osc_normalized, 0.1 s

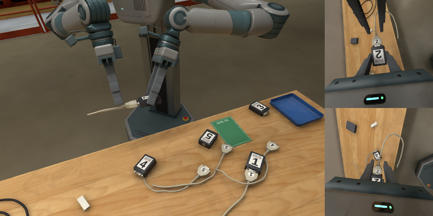R 669 261 246, 29 28 -92, -68 -61 -40, 36. L 610 340 226, 59 -15 -79, -69 -61 -40, 49. Camera 1059 636 645, -66 -37 -65, -43 90 -7

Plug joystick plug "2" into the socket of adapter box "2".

[0.009, -0.098, 0.057, 0.000, 0.000, 0.000, 0.44, 0.016, -0.006, -0.006, 0.000, 0.000, 0.000, 0.39]
